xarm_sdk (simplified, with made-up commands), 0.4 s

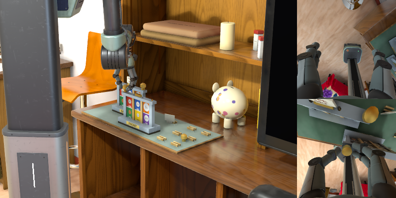R 404 -247 173, 0 0 -100, -48 -88 0, 27, tips 0 -23 145, 12 22 146, -12 22 146. L 599 164 285, 0 0 -100, 0 -100 0, 126, tips 0 75 145, 12 -74 147, -12 -74 147. Base. Camera -1648 -490 741, 95 7 -29, 7 -100 0
right.set_servo_cartesian([404.3, -246.5, 173.5, 179.9, 0.0, -28.5])
right.set_gripper_position(185)
right.move_thumb(0.0, -22.7, 145.5)
right.move_index(11.5, 21.9, 146.0)
right.move_middle(-11.5, 21.9, 146.2)
left.set_servo_cartesian([598.8, 164.1, 284.7, -180.0, 0.1, 0.0])
left.set_gripper_position(850)
left.move_thumb(0.0, 75.1, 145.4)
left.move_index(11.5, -74.1, 146.5)
left.move_middle(-11.5, -74.1, 146.5)
base.move(0.0, 0.0, 0.0)

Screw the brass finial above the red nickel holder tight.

right.set_servo_cartesian([403.5, -246.3, 173.6, 180.0, 0.0, 21.9])
right.set_gripper_position(186)
right.move_thumb(0.0, -22.1, 145.4)
right.move_index(11.5, 21.1, 146.0)
right.move_middle(-11.5, 22.0, 146.2)
left.set_servo_cartesian([598.7, 164.0, 284.7, -179.9, 0.1, 0.0])
base.move(0.1, 0.1, 0.0)
